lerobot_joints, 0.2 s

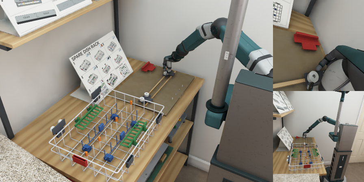R joints -57 66 70 6 13, 429 613 48, -10 9 -99, 68 73 0, 21, tips 15 21 124, 16 72 125, 6 43 74. Torso joints 751. Base. Camera -998 16 998, 70 40 -58, 50 -87 0
{"j1.pos": -57.2, "j2.pos": 66.5, "j3.pos": 70.2, "j4.pos": 5.8, "j5.pos": 12.7, "grip.pos": 22, "thumb_x.pos": 15.4, "thumb_y.pos": 21.2, "thumb_z.pos": 123.9, "index_x.pos": 15.6, "index_y.pos": 72.1, "index_z.pos": 125.3, "middle_x.pos": 5.8, "middle_y.pos": 43.0, "middle_z.pos": 74.0, "t1.pos": 751.5, "forward.pos": 0.0, "left.pos": 0.0, "turn_left.pos": 0.0}

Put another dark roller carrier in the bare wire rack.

{"j1.pos": -57.2, "j2.pos": 67.6, "j3.pos": 69.6, "j4.pos": 5.2, "j5.pos": 12.9, "grip.pos": 22, "thumb_x.pos": 15.5, "thumb_y.pos": 21.5, "thumb_z.pos": 123.9, "index_x.pos": 15.5, "index_y.pos": 71.8, "index_z.pos": 125.2, "middle_x.pos": 5.8, "middle_y.pos": 43.1, "middle_z.pos": 74.3, "t1.pos": 751.5, "forward.pos": 0.0, "left.pos": 0.0, "turn_left.pos": 0.0}
